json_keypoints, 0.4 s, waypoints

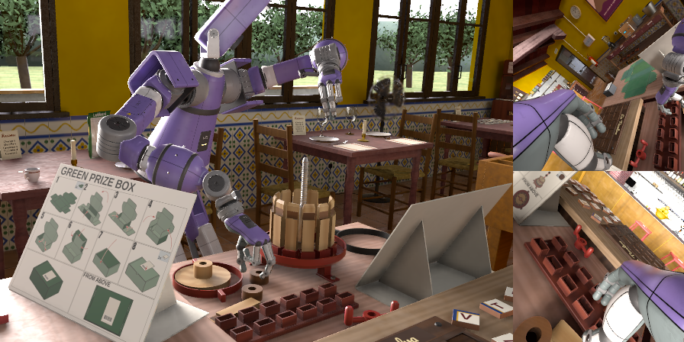R 522 -366 107, 4 -6 -100, 100 4 4, 45, tips 15 17 124, 23 77 125, 6 77 125, -10 40 67. L 540 -45 461, 33 -17 -93, -38 88 -30, 30, tips 15 -24 124, 24 -69 125, 6 -70 126, -10 -40 66. Base. Camera 1192 -1328 616, -56 80 -22, 82 58 3
{"right": {"points": [517.7, -359.8, 226.5, 489.9, -367.6, 105.5, 555.1, -365.3, 108.0], "thumb": [15.3, 16.7, 124.2], "index": [23.5, 76.9, 125.3], "middle": [6.3, 77.1, 124.9], "ring": [-9.8, 40.3, 66.6]}, "left": {"points": [499.8, -24.2, 572.3, 530.1, -22.7, 453.6, 549.2, -66.8, 468.6], "thumb": [14.9, -24.1, 124.4], "index": [23.8, -69.2, 125.1], "middle": [6.0, -69.7, 125.7], "ring": [-10.2, -40.2, 66.1]}, "base": [0.0, 0.0, 0.000]}

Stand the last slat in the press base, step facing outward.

{"right": {"points": [502.5, -353.5, 166.6, 475.3, -358.0, 45.3, 540.0, -368.0, 48.9], "thumb": [15.4, 16.4, 124.2], "index": [23.5, 77.0, 125.3], "middle": [6.3, 77.3, 124.9], "ring": [-9.8, 40.3, 66.7]}, "left": {"points": [526.4, -71.1, 663.2, 552.3, -77.6, 543.6, 584.8, -111.0, 563.0], "index": [24.3, -69.6, 126.0], "middle": [6.0, -69.8, 125.7], "ring": [-10.3, -40.3, 66.2]}}
